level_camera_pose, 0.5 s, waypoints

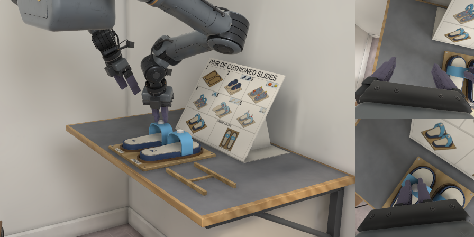R -50 462 1693, 11 88 46, 97 0 -23, 19. L -174 398 1875, 40 88 25, 53 0 -85, 94. Base. Camera 1361, 0 26 96, 100 -1 0
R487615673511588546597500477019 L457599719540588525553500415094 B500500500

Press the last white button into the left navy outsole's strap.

R487615673511588546597500477036 L457600719
